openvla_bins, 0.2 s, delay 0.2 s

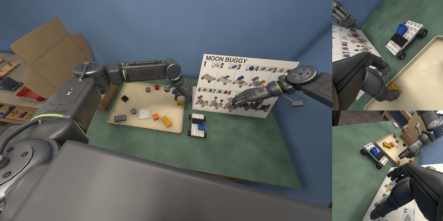R 374 -18 533, 1 52 86, -99 -10 7, 80, tips 13 -7 104, 18 85 106, 3 85 106, -11 86 102, -23 83 88. L 84 -53 614, -16 47 87, -95 -31 -1, 43, tips 13 -11 104, 19 -67 105, 5 -67 105, -8 -33 55, -18 -33 50. Camera 577, 0 -52 -86

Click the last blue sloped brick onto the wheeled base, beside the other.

128 128 128 128 128 128 253 128 128 128 128 128 128 128 128 128 128 128 128 128 128 128 128 109 147 131 122 137 138 128 128 128 128 128 128 128 128 128 128 128 128 128 128 128
